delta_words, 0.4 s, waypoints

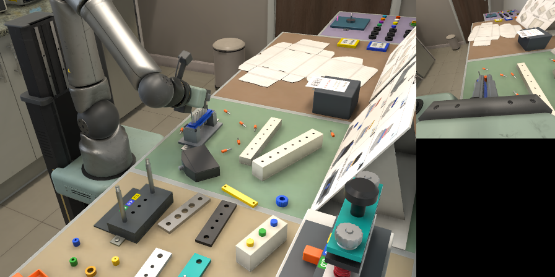R -39 500 994, 43 48 76, 86 3 -51, 6. Camera 623, -3 54 84, 100 6 0

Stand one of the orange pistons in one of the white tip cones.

R left 22 down 8 near 4 tipaway 5 ccw 2 tipright 4 close 6
